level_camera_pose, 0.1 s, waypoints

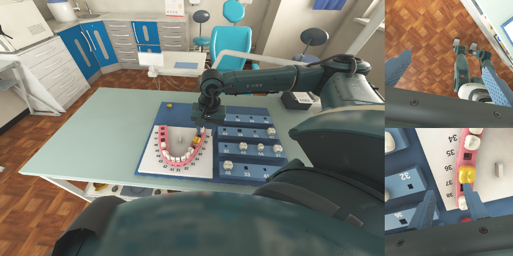R 53 418 356, 0 100 1, -99 0 15, 43. L -444 68 47, 0 100 0, 86 0 50, 110. Base. Head -30 48. Camera 539, 0 74 67, 100 0 0
R513604339500600501401500515043 L389517262500600500586500550110 B500500500 E500500

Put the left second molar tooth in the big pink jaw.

R532604338500600501403501476043 E501500
